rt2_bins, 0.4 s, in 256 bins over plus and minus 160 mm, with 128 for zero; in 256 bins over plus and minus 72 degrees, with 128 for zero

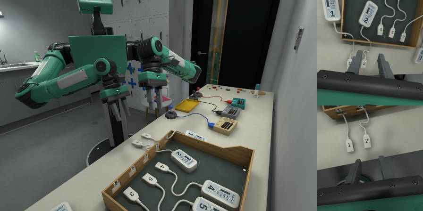R 595 132 118, 31 23 -92, 68 -73 5, 40. L 673 260 182, 36 1 -93, 66 -71 25, 36. Camera 1184 189 407, -91 14 -40, 17 98 -3

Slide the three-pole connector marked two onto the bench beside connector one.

1 128 128 128 128 128 128 163 128 128 128 128 128 128 172
